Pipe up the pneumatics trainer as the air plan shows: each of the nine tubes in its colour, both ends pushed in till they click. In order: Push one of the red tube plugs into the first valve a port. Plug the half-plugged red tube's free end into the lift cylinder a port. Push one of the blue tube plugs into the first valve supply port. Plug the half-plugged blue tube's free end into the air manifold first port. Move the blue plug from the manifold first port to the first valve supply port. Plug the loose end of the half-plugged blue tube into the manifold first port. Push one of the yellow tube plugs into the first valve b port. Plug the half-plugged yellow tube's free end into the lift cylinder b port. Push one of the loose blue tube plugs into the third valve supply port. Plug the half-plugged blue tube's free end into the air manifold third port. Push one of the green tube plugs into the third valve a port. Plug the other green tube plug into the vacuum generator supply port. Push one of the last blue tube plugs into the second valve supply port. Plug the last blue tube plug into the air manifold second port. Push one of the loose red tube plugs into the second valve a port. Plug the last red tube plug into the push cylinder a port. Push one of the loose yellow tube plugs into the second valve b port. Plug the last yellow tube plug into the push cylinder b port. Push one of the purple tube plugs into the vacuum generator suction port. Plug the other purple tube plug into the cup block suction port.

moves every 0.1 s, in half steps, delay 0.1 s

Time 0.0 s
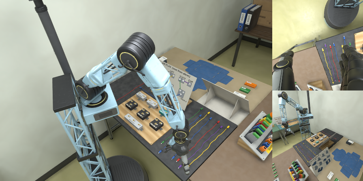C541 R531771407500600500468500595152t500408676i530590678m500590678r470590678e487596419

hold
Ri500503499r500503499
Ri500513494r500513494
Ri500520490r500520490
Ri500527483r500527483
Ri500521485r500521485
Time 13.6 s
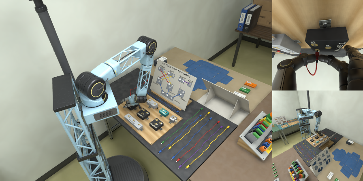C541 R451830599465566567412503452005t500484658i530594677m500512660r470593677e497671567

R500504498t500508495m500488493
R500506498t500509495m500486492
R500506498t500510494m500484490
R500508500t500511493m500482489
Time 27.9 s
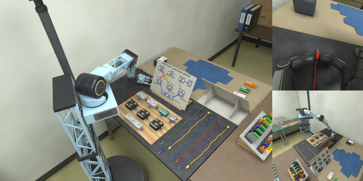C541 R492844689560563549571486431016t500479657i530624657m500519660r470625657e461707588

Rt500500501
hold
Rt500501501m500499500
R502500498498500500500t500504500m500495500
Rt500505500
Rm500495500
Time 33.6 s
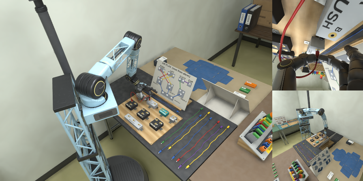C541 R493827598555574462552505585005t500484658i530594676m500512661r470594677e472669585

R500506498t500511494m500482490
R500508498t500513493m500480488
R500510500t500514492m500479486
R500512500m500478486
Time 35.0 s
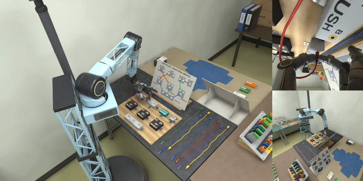C541 R493829598555574462552505585005t500484658i530607670m500512660r470608670e472670585

R505498497502500498500t500496500i500514489m500506500r500513490
R505500495504500499500t500498500m500502500
R505502495507500497500
R505502495
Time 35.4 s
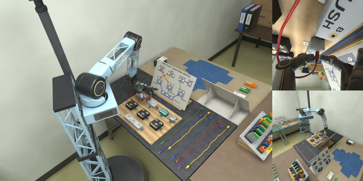C541 R494829597556574463552503585013t500480658i530624657m500517660r470625657e472669585

R505502497502500498500
R502500498502500498500
hold
Rt500501500
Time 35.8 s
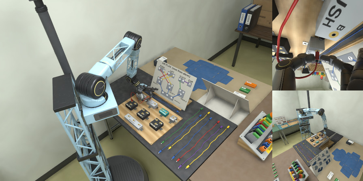C541 R494829597557574465552500585013t500480658i530625657m500517660r470625657e472669585

hold
hold
Rm500498500
Rm500495500
hold
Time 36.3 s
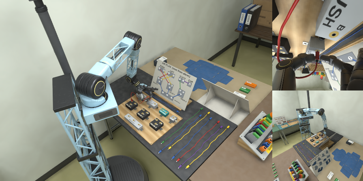C541 R494829597557574465552500585012t500481658i530625657m500517660r470625657e472669585

Rm500495500
Rt500503499i500499501m500496498
Rt500509496i500494505m500488493r500496503
Rt500514492i500493506m500482488r500492507
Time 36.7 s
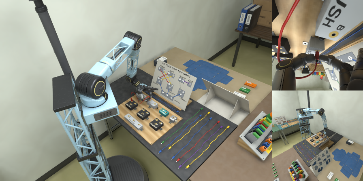C541 R494829597557574465552500585008t500481658i530625657m500513660r470625657e472669585

Rt500514492i500492506m500481488r500493506
Ri500492506m500480488r500492506
R500500498i500492506r500492506
R500502498i500492505r500492506
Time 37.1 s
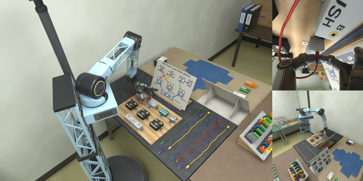C541 R495829597557574465552500585006t500484657i530616664m500513660r470616664e472669585

R500504498i500492505r500492505
R500508500i500492505r500494504
R500512500i500492505
R500514498i500492505r500496502
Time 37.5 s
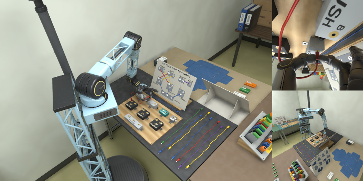C541 R495829597557574465552500585005t500484657i530606671m500513660r470606671e472669585

R500518498i500493503r500497501
R500520498
Rr500496502
Ri500498501r500494503
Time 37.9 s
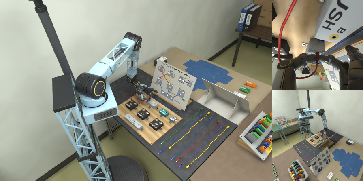C541 R495830597557574465552500585006t500484657i530597675m500513659r470603673e472671586

hold
hold
R500510498t500512494
R500508498t500508496i500509496m500487492r500507496
Rt500500499i500519489m500498498r500517490
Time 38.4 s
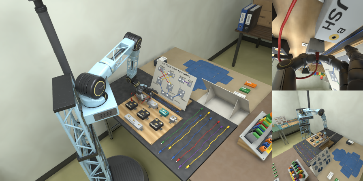C541 R495830597557574465552500585006t500484657i530595676m500513659r470597675e472671586

R500506498t500496501i500521487m500506501r500520488
R500504498t500495501i500516489m500507501r500518487
R502500498t500495502i500513490m500507502r500512490
R500490500i500509493m500503501r500505496
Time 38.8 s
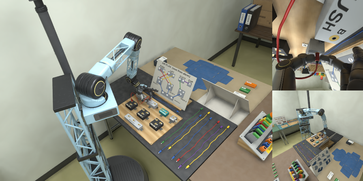C541 R495831597557574465552500585014t500480657i530617663m500518660r470619662e472671586

R498480500502500502500t500499500r500503497
R496460501503500507500m500499500r500505496e510452490
R497442504506500513500e525428476
R497426506509502526500e555402449
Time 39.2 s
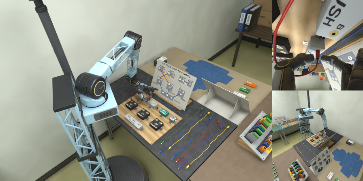C541 R494825597555577466552500585018t500478657i530625657m500520660r470623659e474662583

R495422503515504540500r500501499e582396422
R498428502519506550500e590394405
R496444501521506561500e587410399
R497460507523506561500e585440398
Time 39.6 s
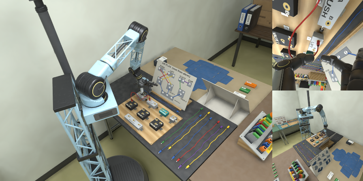C541 R493812598535590473553505585017t500478657i530625657m500519660r470624657e486645571

R495472513522506555500e589474399
R491482525521508547500e587508407
R474492560523512531500e552522451
R455504593522516514500
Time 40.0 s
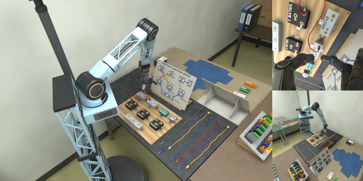C541 R490806601498599487552513585017t500478657i530625657m500519660r470624657e502638553

R445512616517518505500
R447516618518518503500e470532547
R451514615518518503500e466530548
R452514613518518503500e464532548
